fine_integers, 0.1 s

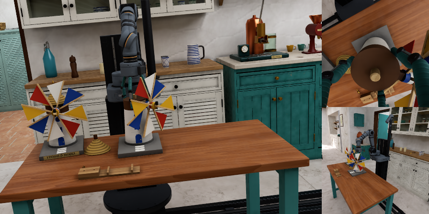R 449 48 205, 0 0 -100, -29 96 0, 106. Base. Camera 2079 52 583, -97 7 -24, 9 99 -9
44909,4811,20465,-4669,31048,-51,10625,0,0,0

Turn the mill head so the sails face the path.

45009,4803,20566,-4670,31065,-55,10044,1,11,0
